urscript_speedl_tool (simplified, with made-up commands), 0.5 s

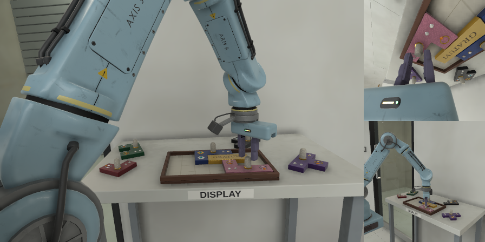R 150 220 532, 0 100 0, -65 0 76, 25. Camera 284, -1 23 97, 100 6 0

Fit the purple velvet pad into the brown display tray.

speedl(in_tool([-0.128, -0.057, -0.060, 0.00, 0.00, 0.14]), a=5)
rq_move(139)
